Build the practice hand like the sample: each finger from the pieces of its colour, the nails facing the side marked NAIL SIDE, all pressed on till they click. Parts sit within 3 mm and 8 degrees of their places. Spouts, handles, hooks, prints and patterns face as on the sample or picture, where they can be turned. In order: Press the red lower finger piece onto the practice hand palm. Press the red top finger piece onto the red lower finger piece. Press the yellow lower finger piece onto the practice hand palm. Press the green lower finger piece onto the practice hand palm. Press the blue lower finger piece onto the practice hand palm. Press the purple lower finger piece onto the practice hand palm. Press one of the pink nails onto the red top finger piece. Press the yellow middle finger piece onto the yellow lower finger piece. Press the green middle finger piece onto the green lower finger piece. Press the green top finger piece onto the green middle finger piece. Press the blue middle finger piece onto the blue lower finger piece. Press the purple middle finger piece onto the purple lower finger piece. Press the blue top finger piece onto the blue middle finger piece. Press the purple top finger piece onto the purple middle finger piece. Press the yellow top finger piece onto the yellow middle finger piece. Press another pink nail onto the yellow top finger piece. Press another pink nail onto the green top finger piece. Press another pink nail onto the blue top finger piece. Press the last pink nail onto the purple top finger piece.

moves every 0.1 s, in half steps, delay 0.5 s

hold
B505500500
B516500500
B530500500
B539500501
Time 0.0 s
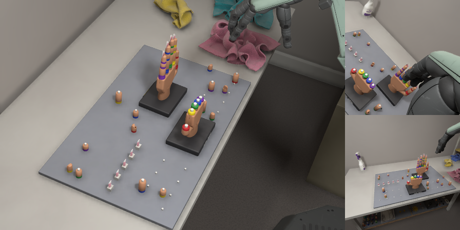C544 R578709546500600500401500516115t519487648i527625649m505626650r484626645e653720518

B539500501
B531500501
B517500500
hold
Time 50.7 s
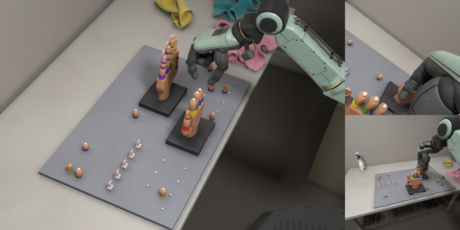C544 R547738540498600501410498543013t519534649i520580650m508552589r487549579e650722511

R526562578500506500500
R524562573502506501500
R521558562
R516550547503504499500
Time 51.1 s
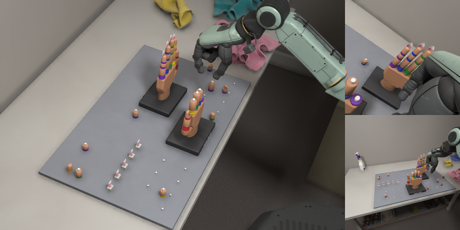C544 R553748558499600500412499547013t519534649i520579651m508552590r487549579e652722510

R508540526
R501526509
R501512503
R500502500
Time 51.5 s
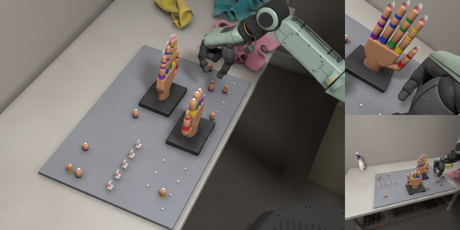C544 R558762575500600499414500551013t519534649i520579651m508552590r487549579e651722510

hold
hold
R500514500
R500526500
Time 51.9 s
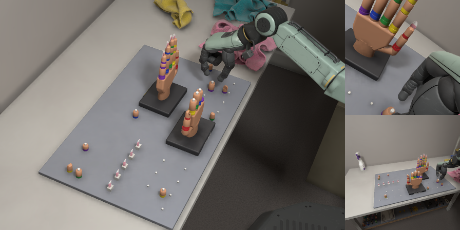C544 R560770582500600500415500552013t519534649i520579651m508552590r487549579e650722511

R501530498
R500528500t500502500i500496500
R500520500t500505500i500493500
R500512500t500505500i501493500
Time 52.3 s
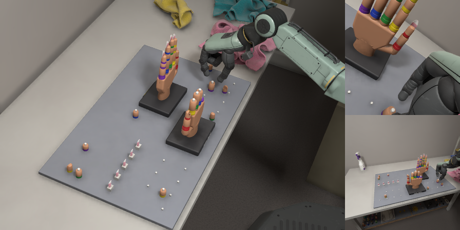C544 R561771582500600500415500552013t519534649i520579651m508552590r487549579e650722511

Rt500505500i501493500
Rt500502500
Rt501504499i501494498m500500499
Rt501510497i502489496m500500496r500500497
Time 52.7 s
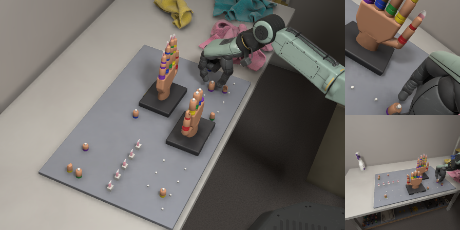C544 R560777582500600500415500552012t519534649i520578651m508552590r487549579e651722511

Rt501514495i502486494
Rm500500496r500500496
Rt501515496i502486496m500500496r500500497
Ri502486496m500500496r500500497
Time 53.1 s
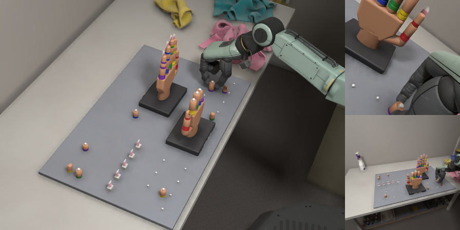C544 R560778582500600500415500552005t519538649i521572651m508552590r487549579e651722511

R500498500t502514496m500500496r500500497
R501484498m500500496r500501497
R498466493
R493448477500496500500m500500496r500501497
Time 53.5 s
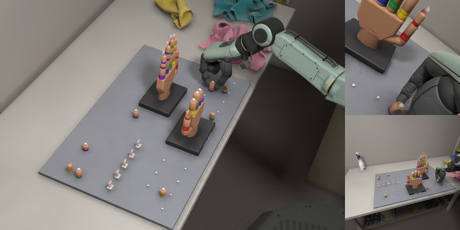C544 R561778582500600500415500552003t519539648i521570650m508552586r487549576e651722510

R488434460498494499500
R483424444498494499500m500501497r500501497
R478418434500492500500
R476418428500492500500
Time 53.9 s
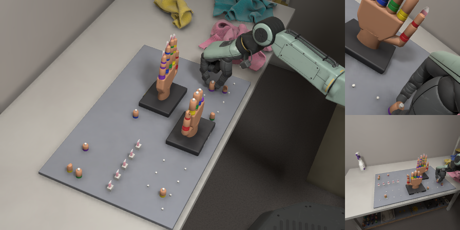C544 R561777582500600500415500552003t519539648i521571651m508553581r487549572e651722510

R476422427498494499500
R474424426498494499500
R473426423498494499500
R471434423498494499500
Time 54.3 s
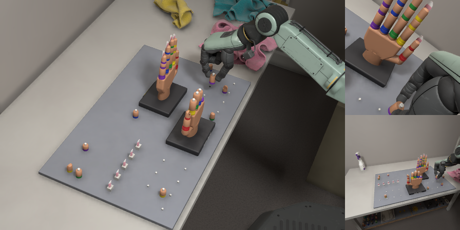C544 R558763574500600500413500549003t519539648i521571651m508553577r487550569e652722509

R474448426
R480472440498496499500
R485494457498496499500
R491514476
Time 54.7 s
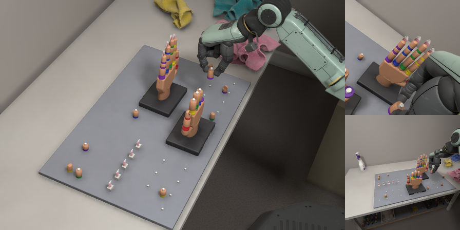C544 R553746558500600501411500545004t519539648i521571651m508554576r487551568e652722510

R497524491497498501500
R501518498
R500506500
hold
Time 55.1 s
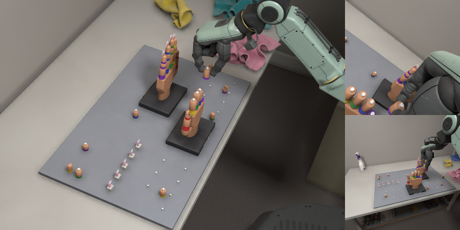C544 R548735543500600501409500542004t519539648i521571651m508554576r487551568e647722512

hold
R499502502
R497508501501500503500
R497516501
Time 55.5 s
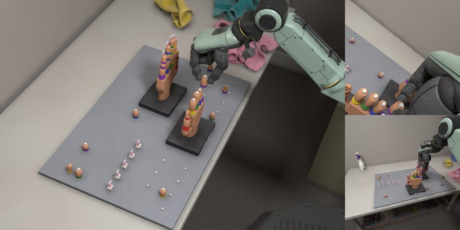C544 R547738539500600500409500541003t519539648i521571651m508554576r487551568e649722511

R500524500
R502528501
R502528501
R500526500
R500526500
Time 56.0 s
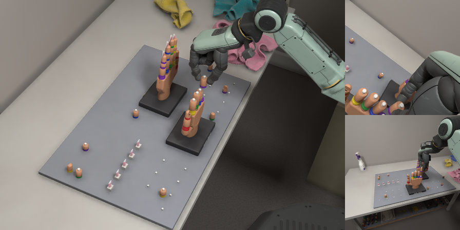C544 R546739540499600500409499541003t519539648i521571651m508554576r487551568e649722511

R500520500
R500516500
R500514500
R500516500
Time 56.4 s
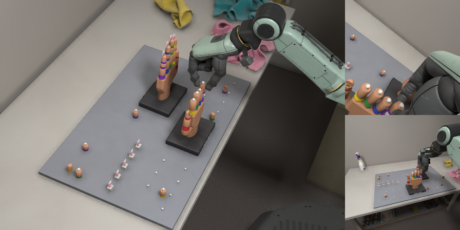C544 R546745540499600500409499541003t519539648i521571651m508554576r487551568e652722510

R500520500
R500524500500500500500
R500524500
hold
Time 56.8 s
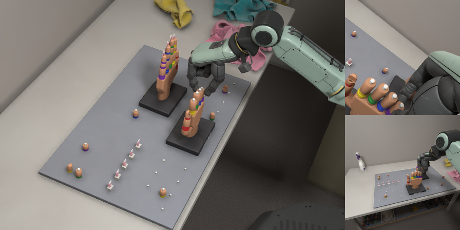C544 R546749540499600500409499541004t519539648i521571650m508554576r487551568e654722510

R500524500
hold
R500522500t501511498i502489497r500501500
R500514500t500504499i500496499
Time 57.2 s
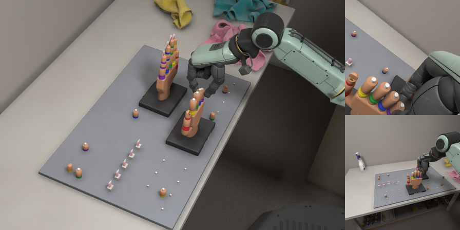C544 R546750540498600501409498541004t519539648i521570650m508554576r487551568e655722509

R500504500t500499500i500501500r500499500
R500504500r500499500
Rt500499500i500501500
Ri500501500
Rt500497500i499503500
R500502500t500496500i499505500
hold
